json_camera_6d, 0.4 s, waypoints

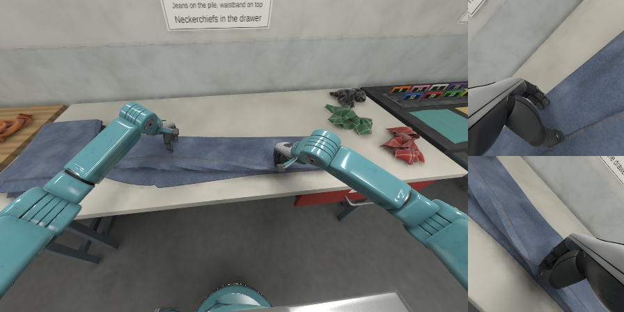R 162 40 586, 0 67 74, -20 -73 66, 0, tips 14 44 122, 19 56 125, 3 54 124. L -245 -50 652, 0 67 74, 6 74 -67, 55, tips 15 -12 125, 21 -82 126, 4 -82 125. Base. Head -6 48. Camera 1328, 0 -67 -74
{"right": {"position": [0.162, 0.040, 0.586], "rotation": [-0.980, 0.149, -0.132, -0.199, -0.729, 0.655], "gripper": 0.000, "thumb": [0.014, 0.044, 0.122], "index": [0.019, 0.056, 0.125], "middle": [0.003, 0.054, 0.124]}, "left": {"position": [-0.245, -0.050, 0.652], "rotation": [0.998, -0.043, 0.038, 0.057, 0.743, -0.667], "gripper": 0.055, "thumb": [0.015, -0.012, 0.125], "index": [0.021, -0.082, 0.126], "middle": [0.004, -0.082, 0.125]}, "base": [0.000, 0.000, 0.000], "head": [-0.106, 0.837]}

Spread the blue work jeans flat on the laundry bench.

{"right": {"position": [0.162, 0.039, 0.586], "rotation": [-0.981, 0.147, -0.129, -0.196, -0.728, 0.657], "gripper": 0.000, "thumb": [0.018, 0.066, 0.111], "index": [0.020, 0.038, 0.117], "middle": [0.004, 0.047, 0.120]}, "left": {"position": [-0.245, -0.041, 0.647], "rotation": [1.000, -0.023, 0.021, 0.031, 0.728, -0.684], "gripper": 0.054, "thumb": [0.015, -0.013, 0.125], "index": [0.021, -0.082, 0.126], "middle": [0.004, -0.081, 0.125]}, "base": [0.000, 0.000, 0.000], "head": [-0.105, 0.837]}
